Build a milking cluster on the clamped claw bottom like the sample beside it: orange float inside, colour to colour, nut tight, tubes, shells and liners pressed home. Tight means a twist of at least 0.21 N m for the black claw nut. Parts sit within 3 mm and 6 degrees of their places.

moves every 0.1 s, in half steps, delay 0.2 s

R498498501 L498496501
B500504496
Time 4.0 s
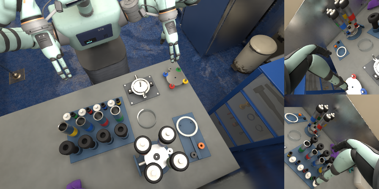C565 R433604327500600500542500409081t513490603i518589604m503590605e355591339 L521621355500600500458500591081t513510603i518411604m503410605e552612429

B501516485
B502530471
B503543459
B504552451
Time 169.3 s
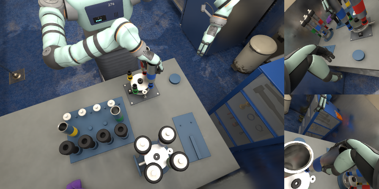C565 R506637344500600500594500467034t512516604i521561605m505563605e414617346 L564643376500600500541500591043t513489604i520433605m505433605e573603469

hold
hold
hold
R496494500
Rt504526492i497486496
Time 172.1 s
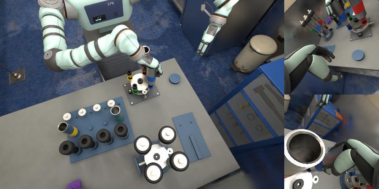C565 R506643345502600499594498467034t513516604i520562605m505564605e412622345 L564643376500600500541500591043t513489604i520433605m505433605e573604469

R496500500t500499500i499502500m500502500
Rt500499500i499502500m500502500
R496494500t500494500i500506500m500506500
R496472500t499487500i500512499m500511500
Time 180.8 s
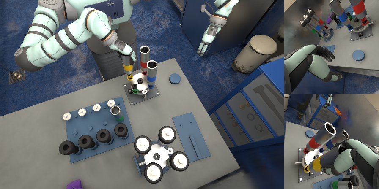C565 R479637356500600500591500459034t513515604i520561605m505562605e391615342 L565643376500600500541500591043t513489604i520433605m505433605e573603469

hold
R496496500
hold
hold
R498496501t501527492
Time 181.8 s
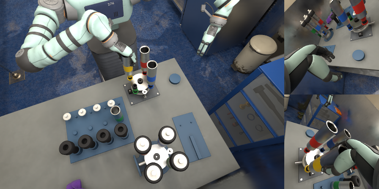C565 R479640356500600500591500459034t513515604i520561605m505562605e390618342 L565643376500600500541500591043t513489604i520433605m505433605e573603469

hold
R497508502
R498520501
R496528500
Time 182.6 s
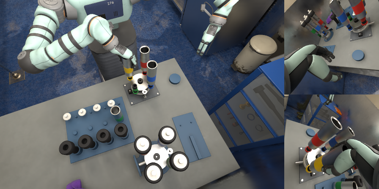C565 R480643356502600499591498459034t513516604i520561605m505562604e390621342 L564643377500600500541500591043t513489604i520433605m505433605e573603469

R497512499t502520495i499489498m500489497
R496500498t500507499i500496499m500496499
R497498499t500499500i500501500m500501500
Ri500501500m500501500
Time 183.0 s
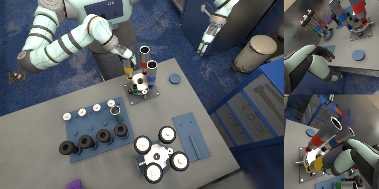C565 R480643356501600500591499459035t513515604i520562605m505562604e390620342 L564643376500600500541500591043t513489604i520433605m505433605e573604469

R496500500t500499500i499502500m500502500
R496496500t500499500i500502500m500502500
R497474499t500494500i500505500m500505500
R497448499t499488500i500512500m500512500
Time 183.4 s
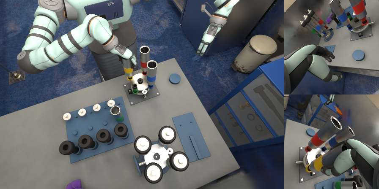C565 R479643356501600500591499459040t513513604i520565605m505565605e390619342 L564643376500600500541500591043t513489604i520433605m505433605e573603469

R497428502t500485500i500515500m500514501
R497422502t500490500i500510500m500510500e512456504
R495438492t500496500
R491464477500498500500
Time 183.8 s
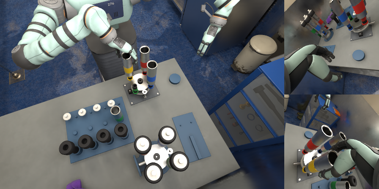C565 R479629356500600500591500459067t513499604i520579605m505579605e391610343 L565643376500600500541500591043t513489604i520433605m505433605e573603469

R484488451500496500500
R478504427500494500500
R474518413499492498500
R472528409499492498500
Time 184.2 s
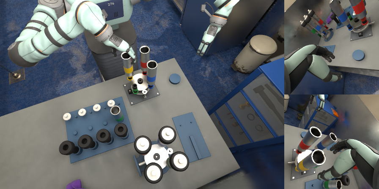C565 R477625345500600500592500462069t512499604i520579605m505580605e388611343 L565643376500600500541500591043t513489604i520433605m505433605e573603469

R472534409498492501500
R472540409498490501500
R474546413500492500500
R474552417499492498500
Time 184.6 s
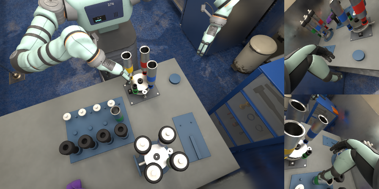C565 R471634322500600501595500469069t512499604i520579605m505580605e384621342 L565643376500600500541500591043t513489604i520433605m505433605e573603469

R479560428497492499500e509552504
R482564441498494501500
R488558465498496501500
R494546487
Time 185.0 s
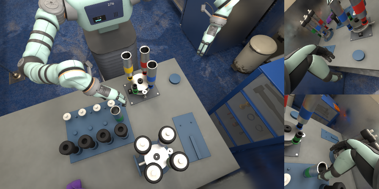C565 R467648307500600501597500474069t512499604i520579605m505580605e384631343 L564643376500600500541500591043t513489604i520433605m505433605e573603469

R496524498
hold
hold
R499496503
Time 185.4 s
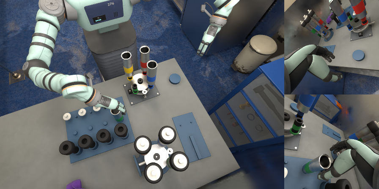C565 R466653306500600500597500475069t512499604i520579605m505580605e384635344 L564643376500600500541500591043t513489604i520433605m505433605e573603469

hold
hold
R497518502500498500500t500506500i500495500m501494500
R497540502
R498556501t500506500i500495500m500494500
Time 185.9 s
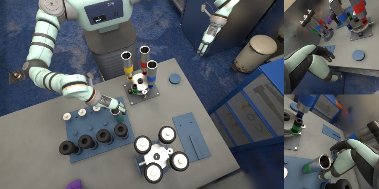C565 R467654306500600500597500475068t512499604i520579605m505580605e384636344 L565643376500600500541500591043t513489604i520433605m505433605e573603469

R498562501t500506500i500495500m500495500
R497554502t500506500i500495500m500495500
R498538504t500505500i500495500m500495500
R499518503499500498500t500505500i500495500m500495500
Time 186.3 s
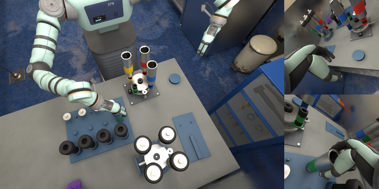C565 R467667306500600500597500476053t513506604i520572605m505572605e383643346 L564643376500600500541500591043t513489604i520433605m505433605e573603469

Rt500505500i500495500m500495500
Ri500495500m500496500
Rt500498500i500495500m500496500
Ri500495500m500496500
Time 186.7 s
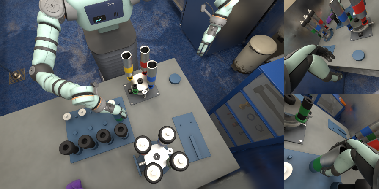C565 R467671306500600500597500476041t513512604i520566605m505566605e383645346 L564643376500600500541500591043t513489604i520433605m505433605e573603469

Ri500495500m500496500
Ri500501500m500496500
Rt500507500i500498500m500499500
Rt501518498i499493499m500495499
Rt502525495i499488497m500490497
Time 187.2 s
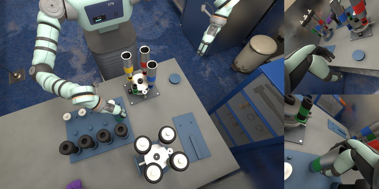C565 R467670306500600500597499476039t513511604i520563606m505562605e383645346 L565643376500600500541500591043t513489604i520433605m505433605e573603469

Ri499488497m499489496
R497494502t502523494i498485496m499486495
R497480502t502524494
R498460501t502525493i498485496
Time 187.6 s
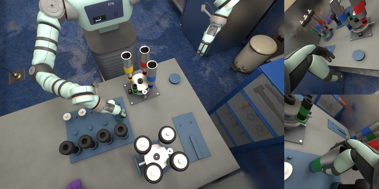C565 R467671306500600500597500475034t513515604i520561605m505562605e383645346 L564643376500600500541500591043t513489604i520433605m505433605e573603469

R503436508500502500500t502527492m500486495
R505418516500506500500
R515412528500508500500
R524414542500508500500
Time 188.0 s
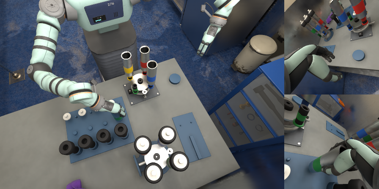C565 R468658308500600500596500473034t513515604i520561605m505562605e383638344 L564643376500600500541500591043t513489604i520433605m505433605e573603469

R531420554500510500500
R538428561500510500500
R543438570500510500500
R545450573502510499500
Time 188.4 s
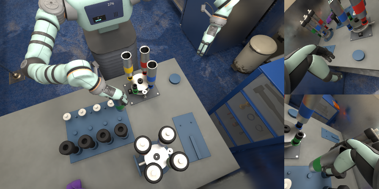C565 R475642318500600499594500466034t513515604i520561605m505562605e387627343 L564643376500600500541500591043t513489604i520433605m505433605e573603469

R543464572502508499500
R537480564500506500500t501526492
R526498545500504500500
R514510527e517514501
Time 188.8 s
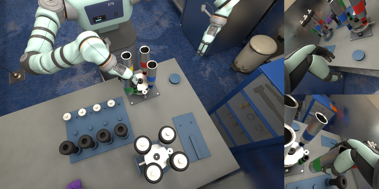C565 R484634334500600499592500460034t513515604i520561605m505562605e395619342 L565643376500600500541500591043t513489604i520433605m505433605e573603469

R503508512502502499500
hold
R497496502
hold
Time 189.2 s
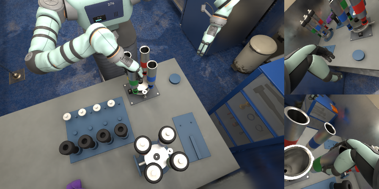C565 R487637337500600500591500459034t512515604i520561605m505562605e396620343 L565643376500600500541500591043t513489604i520433605m505433605e573603469

hold
hold
R498498501499500498500
R498502501498500497500
R498514501
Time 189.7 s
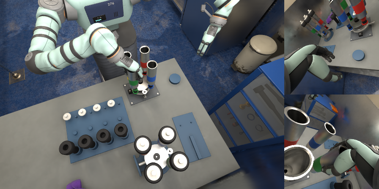C565 R487637337500600500591500459034t512515604i520561605m505562605e397621343 L565643376500600500541500591043t513489604i520433605m505433605e573603469

R497524502
R497518502
hold
hold
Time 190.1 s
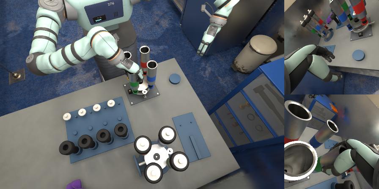C565 R487641337501600500591499459034t512515604i520561605m505562605e396624343 L565643376500600500541500591043t513489604i520433605m505433605e573603469

hold
R497508502
R497520502
R497528499
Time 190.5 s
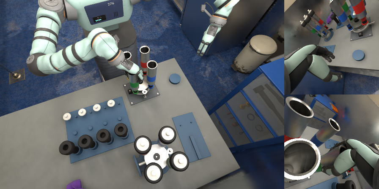C565 R487641337501600499591498459034t512515604i520561605m505561605e396624343 L565643376500600500541500591043t513489604i520433605m505433605e573603469

R497536499
R496536498
hold
hold
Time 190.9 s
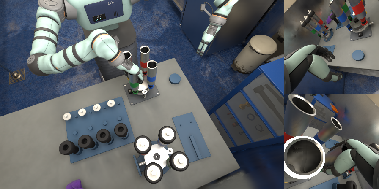C565 R487643337502600499591497459033t512515604i520561605m505562604e395626343 L564643377500600500541500591043t513489604i520433605m505433605e573603469

hold
R496514498t501514498i499493499m500493499
R496504498t499500500i500499500m500499500
R497502499t500499500i500501500m500501500
Rt500499500i500501500m500501500
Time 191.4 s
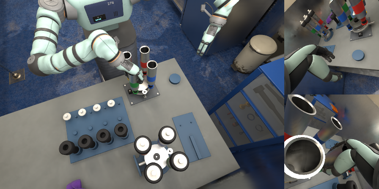C565 R487643337502600499591498459035t512514604i520561605m505563604e395626343 L565643376500600500541500591043t513489604i520433605m505433605e573604469

R496502500t500499500i500502500m500502500
R496498500t500498500i500502500m500502500
R497476499t500492500i500509500m500509500
R497450499t500485500i499517500m500514501
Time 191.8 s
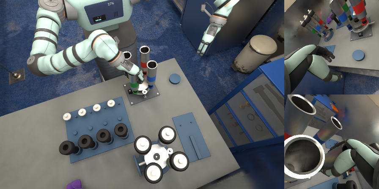C565 R487642337501600499591498459041t512511604i520565605m505566604e395625343 L564643376500600500541500591043t513489604i520433605m505433605e573603469

R497428502t500485500i499517500m500514501
R494420501t501492500i500509499m500508500
R493436493i500502500m500503500
R490464476500502500500
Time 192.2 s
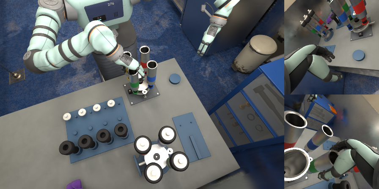C565 R487629337501600499591499459071t512497604i520581605m505580605e397615343 L565643376500600500541500591043t513489604i520433605m505433605e573603469

R483488449500504500500
R477506425500506500500e496522498
R473518411500508500500
R473528406500510500500
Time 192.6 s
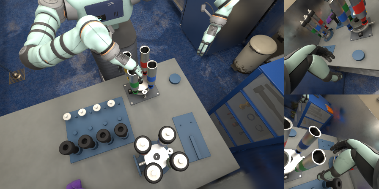C565 R483627324501600500590499456071t513498604i520581605m505581605e396615343 L564643376500600500541500591043t513489604i520433605m505433605e573603469

R474532408498510501500
R472540409498510501500
R473546411497508499500
R475552414497508499500
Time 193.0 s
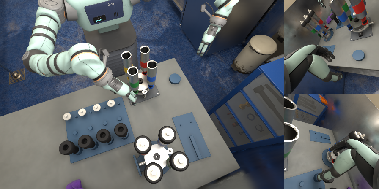C565 R478635303500600501586500449071t513498604i520581606m505581605e396620342 L565643376500600500541500591043t513489604i520433605m505433605e573603469

R477560425498510501500
R481564439498508501500
R487558463497506499500
R493546485
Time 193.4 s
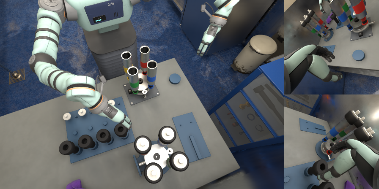C565 R474648287500600500583500445071t513498604i520581606m505581605e399625343 L565643376500600500541500591043t513489604i520433605m505433605e573603469

R496526498
R497508502500500500500
hold
hold
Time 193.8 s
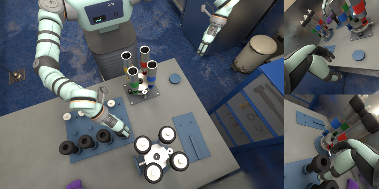C565 R474653286500600500583500444071t513498604i520581606m505581605e399629343 L564643376500600500541500591043t513489604i520433605m505433605e573603469

R498512501t500505501i500498500m500497500
R498528504t500507501i500496500m500495500
R498532504i500496500m500495500
R497526502i500496500m500495500
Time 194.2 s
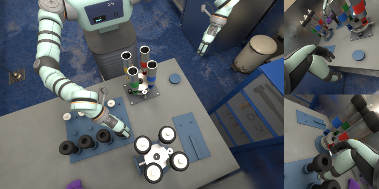C565 R474658286500600500583500444063t513502605i520578606m505577605e398631343 L565643376500600500541500591043t513489604i520433605m505433605e573603469

R497512502t500503500i500496500m500495500
Ri500496500m500495500
R498498504t500502500i500496500m500495500
Rt500502500i500496500m500495500
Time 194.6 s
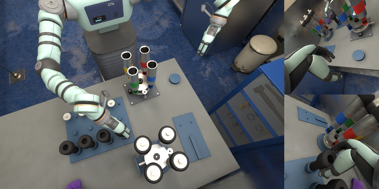C565 R474661286500600500583500444055t513505605i520574605m505572605e398633344 L564643376500600500541500591043t513489604i520433605m505433605e573603469

Rt499503500i500496500m500495500
Ri500496500m500495500
Rt500499500i500495500m501500500
Rt500498500i500495500
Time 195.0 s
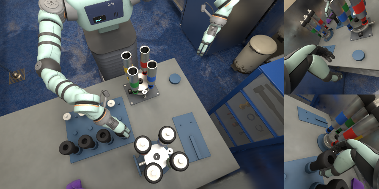C565 R474661286500600500583500444049t513507605i520569605m505567605e398633344 L565643376500600500541500591043t513489604i520433605m505433605e573603469

Ri500500499m500499500
R497494502t501511500i500497500m500494499
R497476502t501522498i499491499m499489498
R498454501t502528495i499487498m499487496
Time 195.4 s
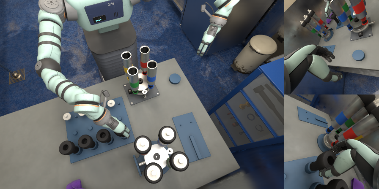C565 R474661286500600500583500444048t513506605i520567605m505566605e398633344 L565643376500600500541500591043t513489604i520433605m505433605e573603469

R498428504500498500500i499487498m500487496
R498408508500496500500t501527494i499484497m500484495
R501396513500494500500m500484496
R504392521500490500500
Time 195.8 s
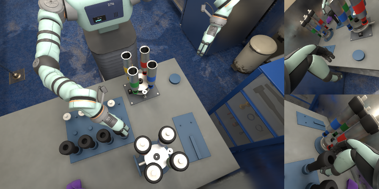C565 R474647287500600500584500445040t513512605i520564605m505563605e400625343 L565643376500600500541500591043t513489604i520433605m505433605e573603469

R507394534500488500500
R510398543500488500500
R514404553500488500500
R517410562500488500500
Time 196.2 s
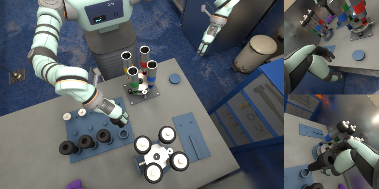C565 R476621294500600500588500453036t512513605i520561605m506561605e403613344 L565643376500600500541500591043t513489604i520433605m505433605e573603469

R518416571500488500500
R520422577500488500500
R523432582500488500500
R526438587502486499500
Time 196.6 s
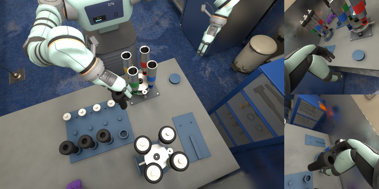C565 R481604310500600499592500461035t512513605i520561605m506560605e406603346 L565643376500600500541500591043t513489604i520433605m505433605e573603469

R526446592502486499500
R528454595502488499500
R528462598500488500500
R529468600500488500500
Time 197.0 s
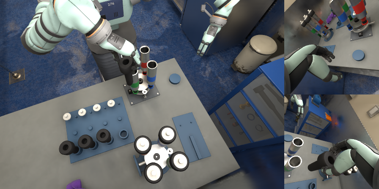C565 R487594328500600500595500470035t512513605i520561605m506560605e409596348 L565643376500600500541500591043t513489604i520433605m505433605e573603469

R530476601502488499500
R530484601502488499500
R527500596502490499500t503524494
R524514584502490499500
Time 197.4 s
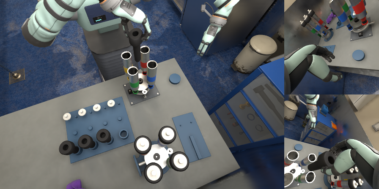C565 R494590350500600499598500478035t512513604i520561605m506560605e413590352 L565643376500600500541500591043t513489604i520433605m505433605e573603469

R514524557
R506528532500496500500
R500518512
R498504504
